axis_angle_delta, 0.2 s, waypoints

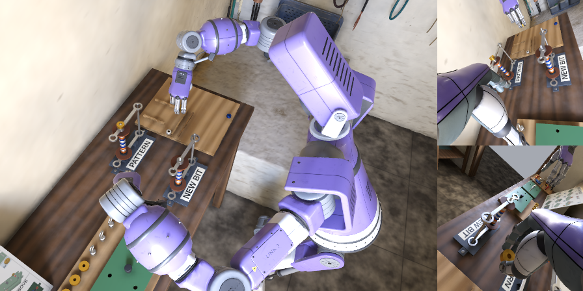R 515 -86 217, 0 0 -100, -16 99 0, 18, tips 15 28 124, 24 60 125, 6 62 125, -10 43 56. L 479 326 266, 0 0 -100, -47 88 0, 96, tips 15 12 123, 21 -106 124, 4 -106 125, -13 -107 122. Base. Camera 214 745 1156, 11 -61 -78, -93 -34 13

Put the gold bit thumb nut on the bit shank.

right position: -1.3 3.2 1.0; rotation: 0.00 0.00 1.00 8.5; gripper: 0.3; thumb: 0.0 0.8 -0.2; index: 0.0 -0.3 -0.1; middle: 0.0 -0.5 -0.2; ring: 0.0 0.0 0.1
left position: 0.0 0.0 0.0
